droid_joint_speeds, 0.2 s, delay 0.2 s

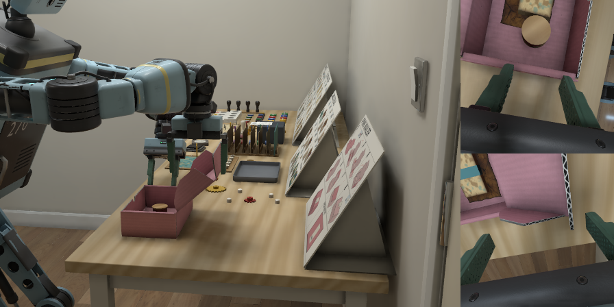R joints 114 19 -84 77 87 -95 -34, 574 -95 178, 0 -2 -100, 100 3 0, 109. L joints 99 51 -90 118 86 -56 -26, 428 120 73, 1 -48 -87, -100 -1 -1, 56. Torso joints 415. Base. Camera 833 -1356 533, -14 96 -24, 99 14 0

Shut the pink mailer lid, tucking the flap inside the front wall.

[-0.04, -0.23, -0.07, 0.00, -0.03, 0.08, 0.23, 0.00, 0.01, 0.00, 0.00, 0.01, 0.00, -0.01, 0.01, 0.49, -0.003, 0.000, 0.000, 0.00]
